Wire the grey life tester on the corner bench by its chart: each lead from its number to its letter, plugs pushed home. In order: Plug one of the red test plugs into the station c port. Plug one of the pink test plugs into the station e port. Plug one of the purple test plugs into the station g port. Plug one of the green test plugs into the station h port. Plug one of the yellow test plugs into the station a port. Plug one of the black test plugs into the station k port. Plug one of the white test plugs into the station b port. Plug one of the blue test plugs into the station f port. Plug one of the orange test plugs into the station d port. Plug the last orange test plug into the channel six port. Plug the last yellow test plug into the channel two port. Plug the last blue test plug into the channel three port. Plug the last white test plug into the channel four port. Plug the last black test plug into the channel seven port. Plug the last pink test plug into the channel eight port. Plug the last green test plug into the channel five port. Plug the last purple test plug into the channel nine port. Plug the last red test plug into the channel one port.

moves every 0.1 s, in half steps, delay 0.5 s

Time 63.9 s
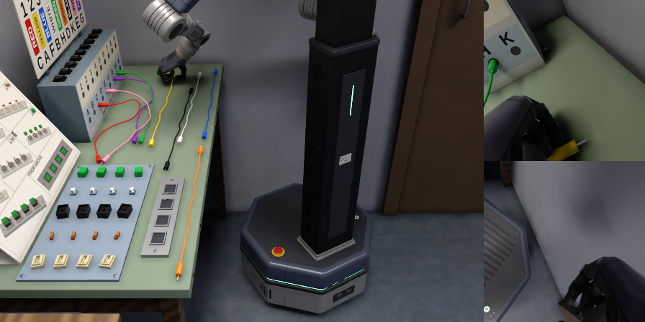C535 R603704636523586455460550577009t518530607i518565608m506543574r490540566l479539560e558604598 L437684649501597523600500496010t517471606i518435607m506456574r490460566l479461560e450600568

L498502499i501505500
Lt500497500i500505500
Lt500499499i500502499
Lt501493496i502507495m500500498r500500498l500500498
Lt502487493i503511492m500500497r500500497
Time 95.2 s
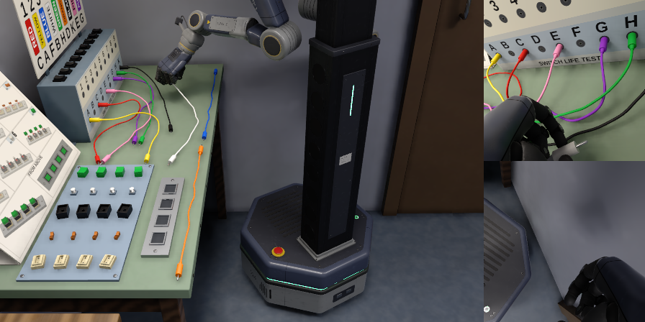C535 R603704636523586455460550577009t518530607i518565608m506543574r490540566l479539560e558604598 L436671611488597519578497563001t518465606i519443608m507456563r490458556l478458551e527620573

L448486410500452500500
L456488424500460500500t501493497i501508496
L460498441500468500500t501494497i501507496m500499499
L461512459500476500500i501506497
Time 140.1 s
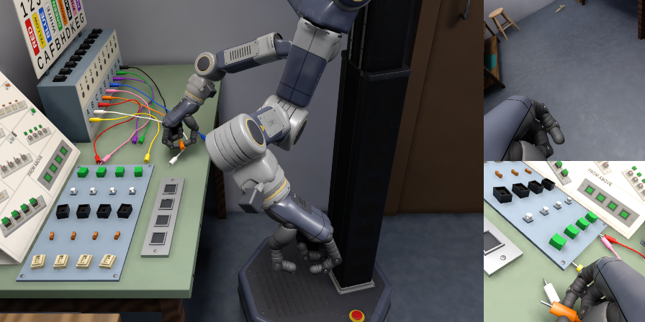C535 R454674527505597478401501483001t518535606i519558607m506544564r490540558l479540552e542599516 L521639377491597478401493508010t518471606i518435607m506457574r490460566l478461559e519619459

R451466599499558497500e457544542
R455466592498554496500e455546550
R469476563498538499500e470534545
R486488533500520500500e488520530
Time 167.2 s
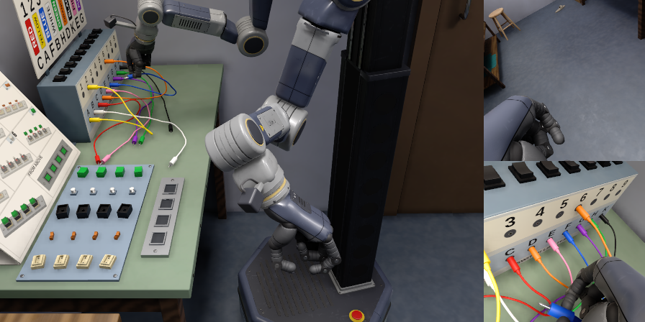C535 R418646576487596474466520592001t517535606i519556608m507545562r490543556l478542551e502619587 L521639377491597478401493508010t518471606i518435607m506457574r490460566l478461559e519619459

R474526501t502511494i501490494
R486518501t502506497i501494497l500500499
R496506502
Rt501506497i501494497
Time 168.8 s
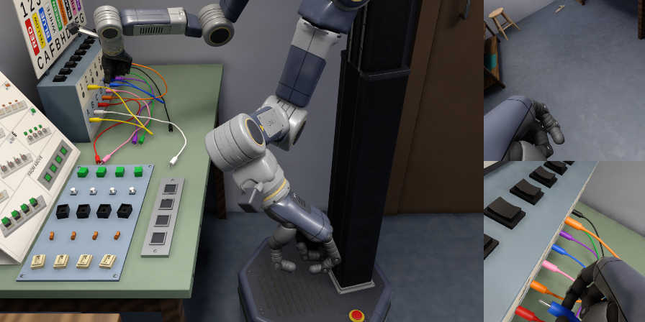C535 R399650578478597487505514599001t519534606i518557608m507545562r490543555l478542550e482610584 L521639377491597478401493508010t518471606i518435607m506457574r490460566l478461559e519619459

R491498500
Ri502493496l500500501
Rt501508496i502491495
Rt501510495i502490494
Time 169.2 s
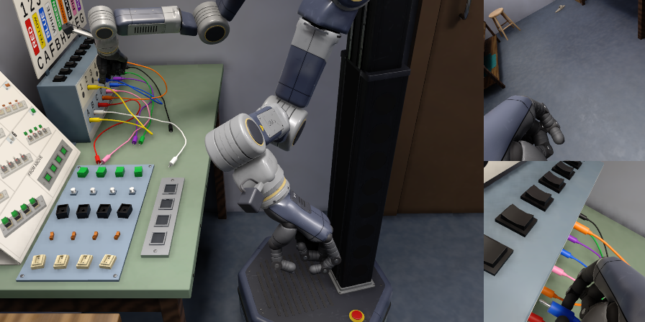C535 R396650578478597487506514599001t519534606i518557608m507545562r490543555l478542550e478608583 L521639377491597478401493508010t518471606i518435607m506457574r490460566l478461559e519619459

Rt502511495i502488493
Rt502514493i502486491m500500501l501500500
R497498501500502500500t504521487i505480485r500500501
R495498501500504500500t504524484i505477483
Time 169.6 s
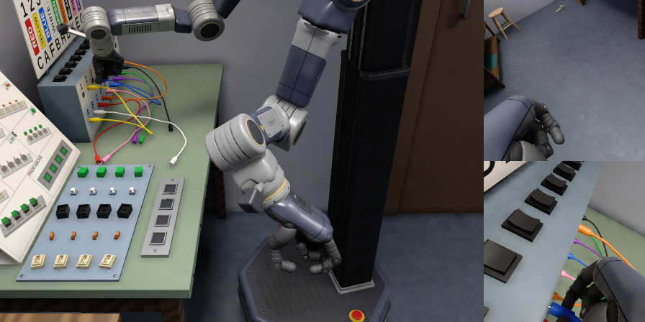C535 R395650578479597488509514599001t518535606i519557608m507545562r490543555l478542551e476606583 L521639377491597478401493508010t518471606i518435607m506457574r490460566l478461559e519619459

R492498502500506500500t504525483i505476482
R492498502498506499500r499500500
R492498502500506500500t505525483
R490496501500506500500
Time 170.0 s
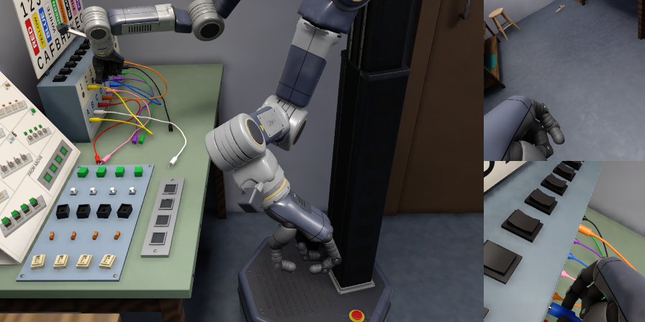C535 R394650578479597488509514599001t517535606i519556608m507545563r490543556l478542551e476606583 L521639377491597478401493508010t518471606i518435607m506457574r490460566l478461559e519619459

R486498501500508500500
R480498503500510500500
R478496502500510500500
R480498503498510499500
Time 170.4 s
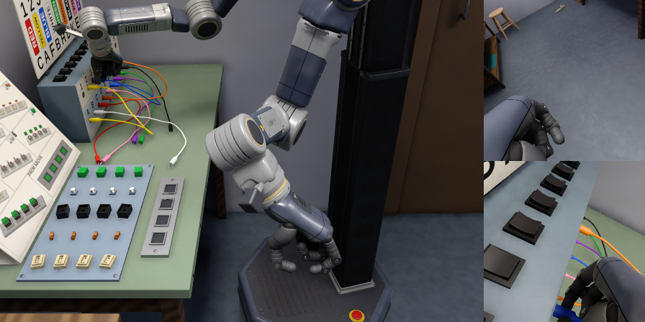C535 R393650578479597489514514598000t516536606i519556608m507545563r490543556l478542551e474605582 L521639377491597478401493508010t518471606i518435607m506457574r490460566l478461559e519619459

R480498503499506502500
hold
hold
R496498502t507521486i505479484
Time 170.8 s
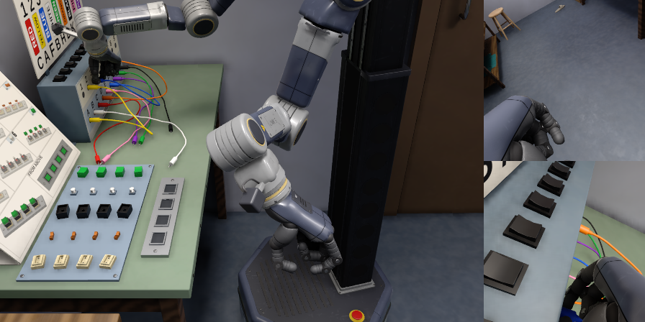C535 R392650578479597491520514597000t515536606i519556608m507545563r489543556l478542551e470601580 L521639377491597478401493508010t518471606i518435607m506457574r490460566l478461559e519619459

R508498502500500500500t503509495i502490494
R508500502t500499500i500500501
R511498501t499498500i499501500
R518486501498498499500t499497500i499502499
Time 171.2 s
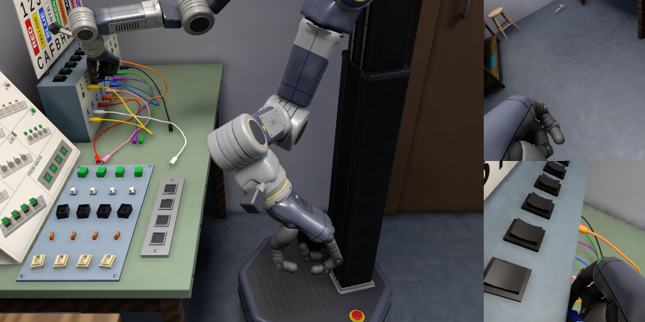C535 R391650578479597491524514596000t513536605i519556608m507545563r489543556l478542551e469600579 L521639377491597478401493508010t518471606i518435607m506457574r490460566l478461559e519619459

R525474500498496499500t499496501i499503499
R537464500502490501500t501494500i499507499m500499504r500500502l500499503
R548462497502482501500t503497500m500500506r501497504
R561474486503470499500m499500506r500498506l501498506
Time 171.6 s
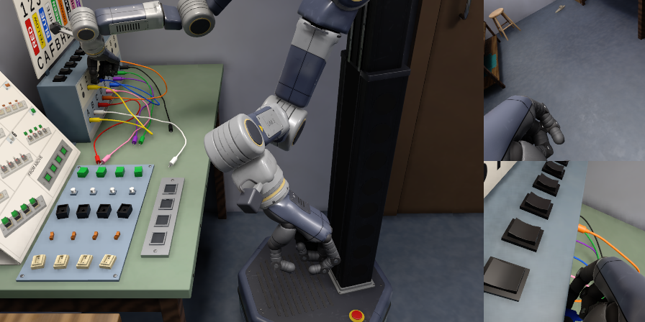C535 R392650578479597491524514596001t514535606i519557609m507545563r489543556l478542551e471602580 L520639377491597478401493508010t518471606i518435607m506457574r490460566l478461559e519619459

R571492472504460500500t503501500i500501500m499500506r500500504l500499503e564542521
R574516450506450501500m500499505r500500503l500500503
R572538430505444503500r500500502l500500502
R569548420505440503500r500500502
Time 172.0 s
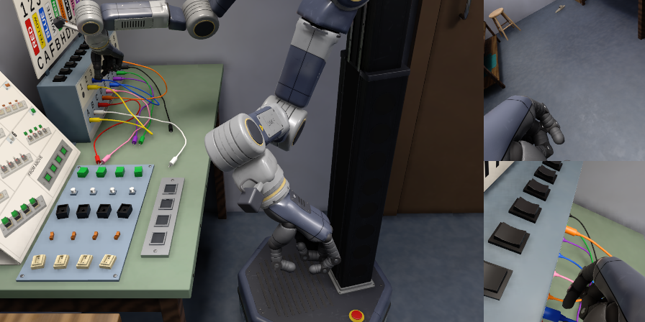C535 R398644578479597490519514597009t514529606i518563608m507544565r490542558l478541553e477607583 L521639377491597478401493508010t518471606i518435607m506457574r490460566l478461559e519619459

R570550418505440503500m500500501r500500502
R572550419504440505500r500500502l501500501
R572550422502440504500
R571548421501440505500
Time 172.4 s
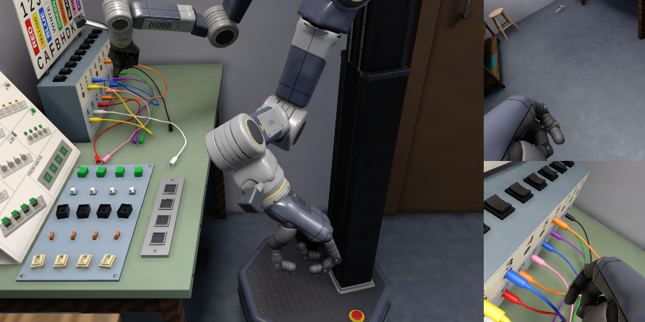C535 R413645569482598487487510599010t517530606i518565608m506544573r490541563l478540557e493617585 L521639377491597478401493508010t518471606i518435607m506457574r490460566l478461559e519619459

R568546421501442505500l500499501
R565542426501448505500
R559540432501454505500
R556538438501460505500
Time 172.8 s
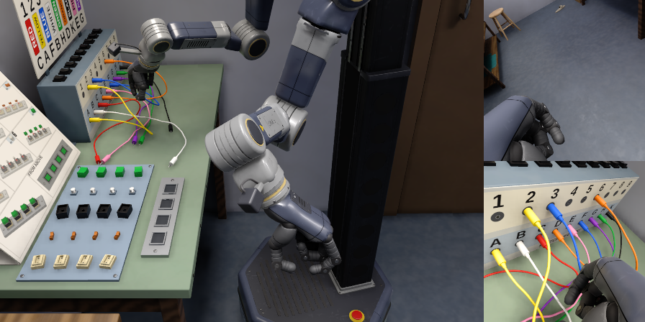C535 R426654553486598484449506586009t517530606i518565608m507544574r490541565l478540559e511623581 L521639377491597478401493508010t518471606i518435607m506457574r490460566l478461559e519619459

R552534445500466504500e558480480
R541526457499476502500
R529518468499486502500
R516508484
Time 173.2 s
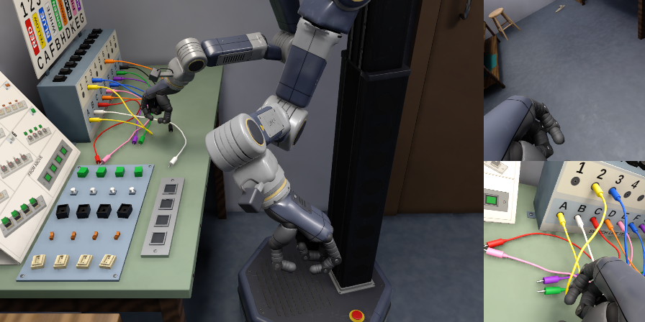C535 R440664536490598480418503557009t517530606i518565608m507544574r490541566l478539560e539623565 L521639377491597478401493508010t518471606i518435607m506457574r490460566l478461559e519619459

hold
hold
hold
hold
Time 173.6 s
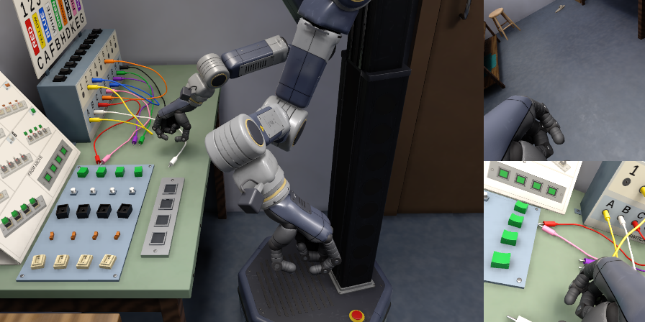C535 R452672523493597479406500533009t517530606i518565608m507544574r490541566l478539560e552619560 L521639377491597478401493508010t518471606i518435607m506457574r490460566l478461559e519619459

hold
R501500503
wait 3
R498510496
R494520490
R495528485500502500500
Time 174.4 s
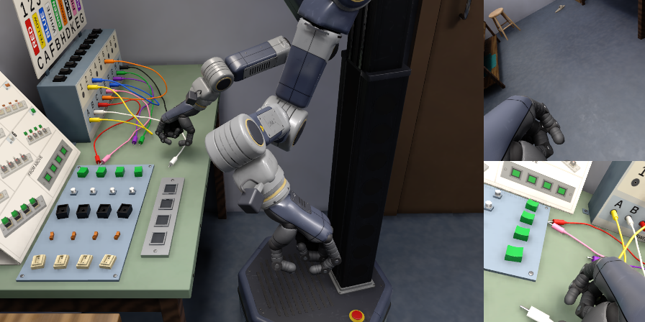C535 R453673521493597478405500532009t517530606i518565608m507544574r490541566l478539560e552619560 L521639377491597478401493508010t518471606i518435607m506457574r490460566l478461559e519619459

R494532483
R495530488
R499526495
R499524497
R501522498
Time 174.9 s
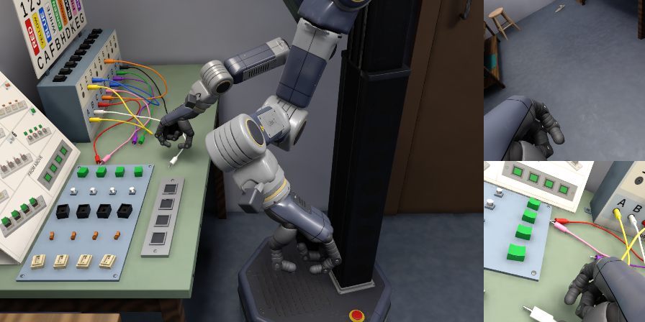C535 R452675520493597479405500532009t517530606i518565608m507544574r490541566l478539560e549620561 L521639377491597478401493508010t518471606i518435607m506457574r490460566l478461559e519619459

R502512501
hold
R501502503t500499501i500499500
hold
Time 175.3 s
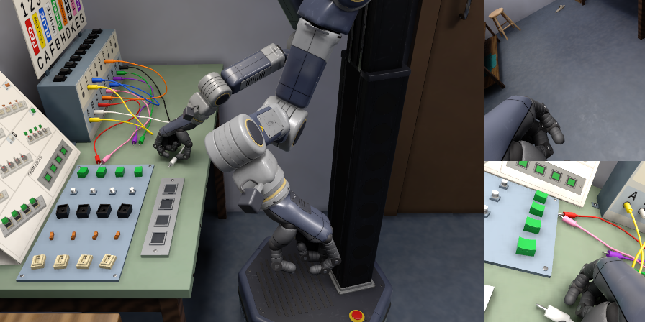C535 R451681517493597479406500533009t517530606i518565608m507544574r490541566l478539560e546621562 L521639377491597478401493508010t518471606i518435607m506457574r490460566l478461559e519619459

Rt500503501i500496501
Rt500504501i500495501
hold
Rt500504500i501495500
Ri501494500
Ri501494500
